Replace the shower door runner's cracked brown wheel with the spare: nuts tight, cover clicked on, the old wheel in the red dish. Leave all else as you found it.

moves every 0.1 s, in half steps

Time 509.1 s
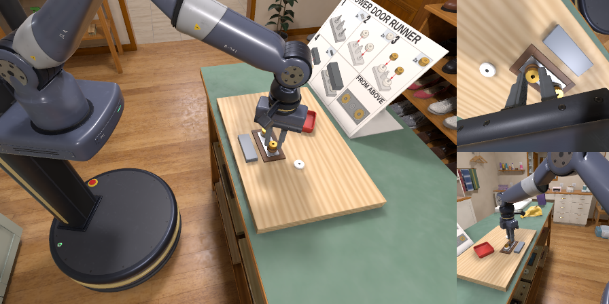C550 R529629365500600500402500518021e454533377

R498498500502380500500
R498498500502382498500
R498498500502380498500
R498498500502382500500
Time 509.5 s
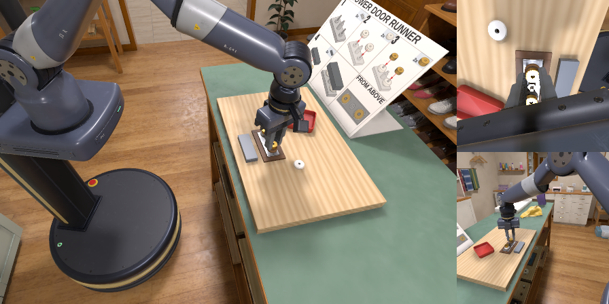C550 R529629365500600500424500435021e454532377

R498498500500398500510
R500498500500480498505
R500498500500570498500
R498498498500610500500
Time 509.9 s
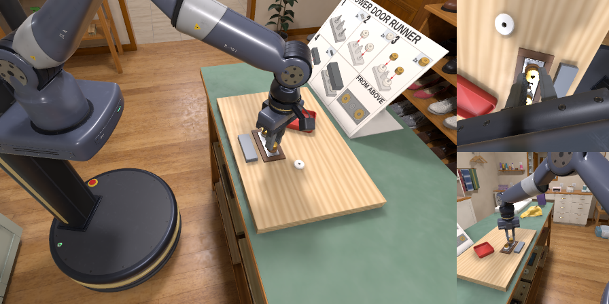C550 R529629365500600500421500439024e454533377

R498498498498618500500
R498498500498618500500
R498498500498620500500
R498498500500618500500
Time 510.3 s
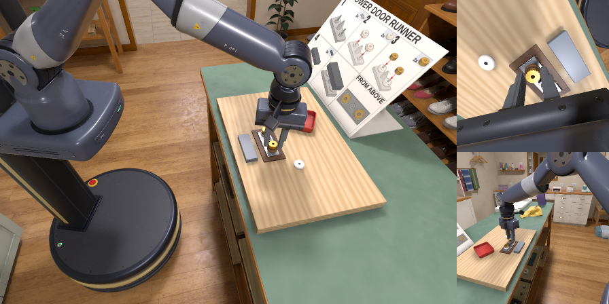C550 R529629365500600500403500523026e454532377

R498500500500618500500
R498500500498620502500
R498498500498620502500
R498498500498618500500
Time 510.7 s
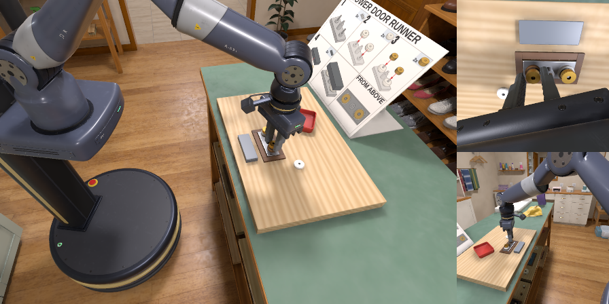C550 R529629365500600500457500590026e454533377

R500498500500620500500
R498498500500618500500
R498498498498618500500
R498498500498620500500
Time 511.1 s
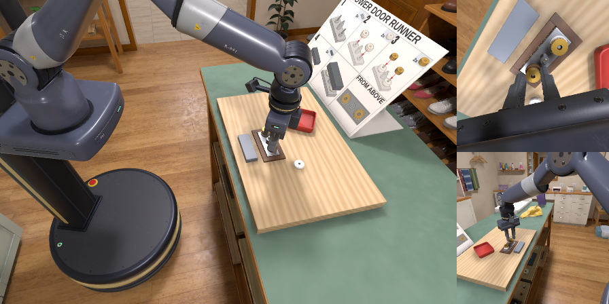C550 R529629365500600500544500590026e454533377

R498500500498618500500
R498500500498618500500
R498498500500618500500
R498498500500620500500
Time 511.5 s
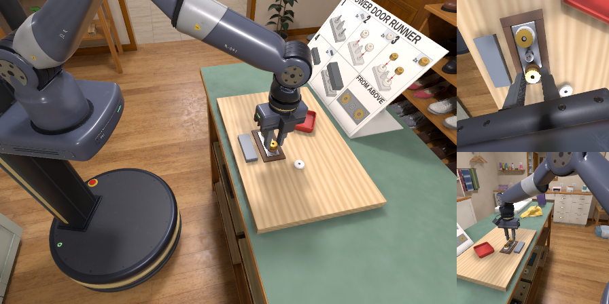C550 R529629365500600500598500522026e454533377

R498498498498618500500
R498498498498618500500
R498498500498618500500
R498498500500620500500
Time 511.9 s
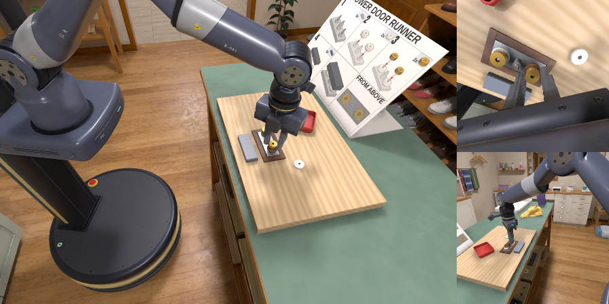C550 R529629365500600500578500438026e454532377

R498498500500610500500
R498498498500568500500
hold
hold
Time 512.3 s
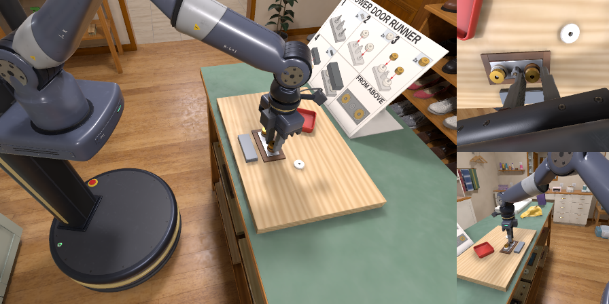C550 R529629365500600500546500411026e454532377

R498498500500500500500
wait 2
R498500500500454500489
R498500500500408500500
R498498500500392500500
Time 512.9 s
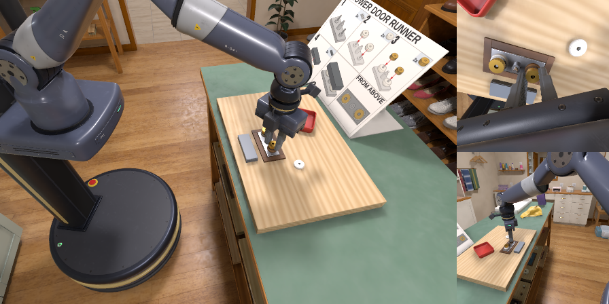C550 R529629365500600500580500440021e454533377

R498498500502390498500
R498498500502392498500
R498498500502390500500
R498498500502390500500
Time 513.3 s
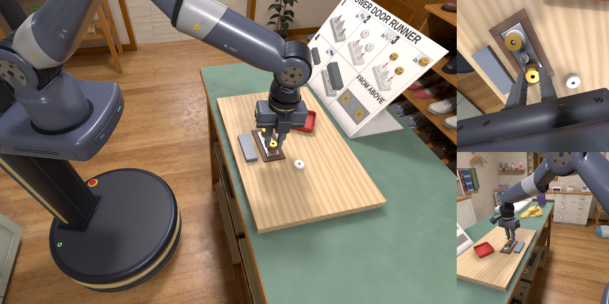C550 R529629365500600500599500517021e454532377

R498498500502388500500
R498498500502390500500
R498498500502390500500
R498498500502390498500
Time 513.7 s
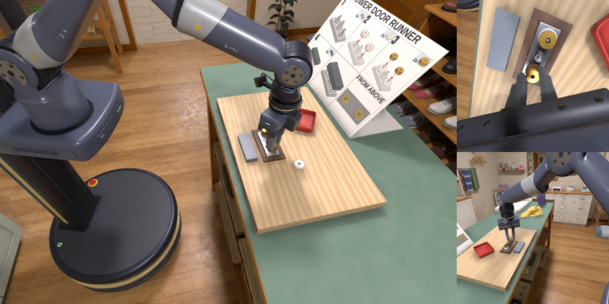C550 R529629365500600500555500584021e454533377

R498498500502392498500
R498498500502390500500
R498498500502390500500
R498498498502388500500
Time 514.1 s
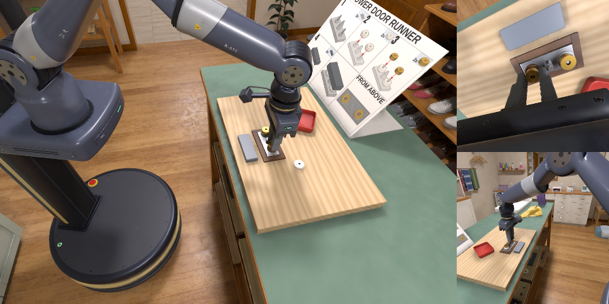C550 R529629365500600500476500597021e454533377

R498498498502390500500
R498498500502390498500
R498498500502392498500
R498498500502392500500
